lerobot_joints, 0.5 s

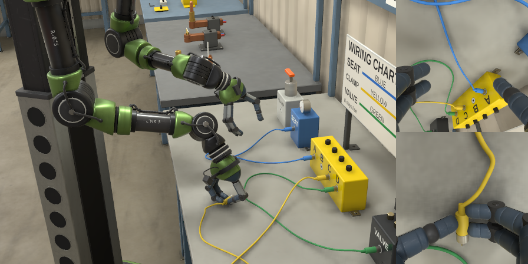R joints -28 -4 82 -34 -53 -121, 452 -75 5, 0 1 -100, -96 28 0, 7, tips 0 -12 128, 12 12 130, -12 12 130. L joints -22 -23 113 -54 -62 -80, 438 182 132, 47 -5 -88, 53 82 24, 75, tips 0 47 146, 12 -46 147, -12 -45 147. Torso joints 827. Base. Camera 872 -1230 849, -35 82 -45, 93 37 -5
{"right_j1.pos": -28.4, "right_j2.pos": -3.6, "right_j3.pos": 82.3, "right_j4.pos": -34.1, "right_j5.pos": -52.6, "right_j6.pos": -120.7, "right_grip.pos": 6, "right_thumb_x.pos": 0.0, "right_thumb_y.pos": -12.4, "right_thumb_z.pos": 127.7, "right_index_x.pos": 11.5, "right_index_y.pos": 11.9, "right_index_z.pos": 130.2, "right_middle_x.pos": -11.5, "right_middle_y.pos": 11.8, "right_middle_z.pos": 129.7, "left_j1.pos": -21.7, "left_j2.pos": -23.0, "left_j3.pos": 113.2, "left_j4.pos": -53.6, "left_j5.pos": -61.9, "left_j6.pos": -80.3, "left_grip.pos": 60, "left_thumb_x.pos": 0.0, "left_thumb_y.pos": 46.9, "left_thumb_z.pos": 145.6, "left_index_x.pos": 11.5, "left_index_y.pos": -45.6, "left_index_z.pos": 146.6, "left_middle_x.pos": -11.5, "left_middle_y.pos": -45.4, "left_middle_z.pos": 146.7, "t1.pos": 827.1, "forward.pos": 0.0, "left.pos": 0.0, "turn_left.pos": 0.0}

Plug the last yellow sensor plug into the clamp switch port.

{"right_j1.pos": -30.7, "right_j2.pos": -12.9, "right_j3.pos": 95.1, "right_j4.pos": -49.8, "right_j5.pos": -46.9, "right_j6.pos": -96.7, "right_grip.pos": 0, "right_thumb_x.pos": 0.0, "right_thumb_y.pos": -0.9, "right_thumb_z.pos": 120.7, "right_index_x.pos": 11.5, "right_index_y.pos": 1.4, "right_index_z.pos": 124.7, "right_middle_x.pos": -11.5, "right_middle_y.pos": 2.3, "right_middle_z.pos": 125.2, "left_j1.pos": -21.7, "left_j2.pos": -23.0, "left_j3.pos": 113.2, "left_j4.pos": -53.6, "left_j5.pos": -61.9, "left_j6.pos": -80.3, "left_grip.pos": 60, "left_thumb_x.pos": 0.0, "left_thumb_y.pos": 47.1, "left_thumb_z.pos": 145.8, "left_index_x.pos": 11.5, "left_index_y.pos": -45.5, "left_index_z.pos": 146.7, "left_middle_x.pos": -11.5, "left_middle_y.pos": -45.3, "left_middle_z.pos": 146.1, "t1.pos": 827.1, "forward.pos": 0.0, "left.pos": 0.0, "turn_left.pos": 0.0}
